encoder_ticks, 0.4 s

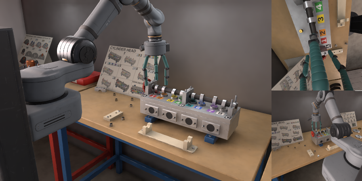R joints -4 9 40 85 -21 63 39, 640 -48 996, 1 -6 -100, -85 -52 2, 93. Torso joints 822. Base. Camera -317 -642 1359, 75 56 -34, 60 -80 0
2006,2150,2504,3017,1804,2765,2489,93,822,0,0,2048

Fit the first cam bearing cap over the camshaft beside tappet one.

2007,2151,2502,3020,1804,2763,2489,104,822,0,0,2048
